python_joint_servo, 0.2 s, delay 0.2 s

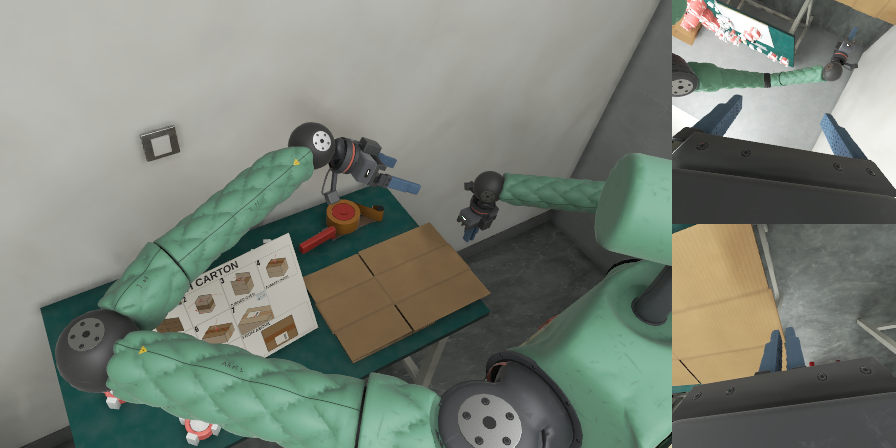R joints 20 64 -45 109 61 -76 43, 604 -442 97, 1 5 -100, -11 -99 -6, 8. L joints 86 43 -82 120 -42 51 -38, 570 -55 588, -40 -80 -45, 91 -30 -28, 110. Torso joints 909. Base. Camera 5 567 1375, 51 -41 -75, -59 -81 5
right.servo_j([0.358, 1.120, -0.784, 1.909, 1.071, -1.335, 0.751])
right.gripper.move(0.008)
left.servo_j([1.496, 0.757, -1.425, 2.091, -0.737, 0.891, -0.656])
left.gripper.move(0.110)
torso.move(0.909)
base.move(0.000, 0.000, 0.000)

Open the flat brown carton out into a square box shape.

right.servo_j([0.344, 1.096, -0.797, 1.870, 1.047, -1.307, 0.736])
right.gripper.move(0.000)
left.servo_j([1.428, 0.841, -1.488, 2.165, -0.567, 0.567, -0.275])
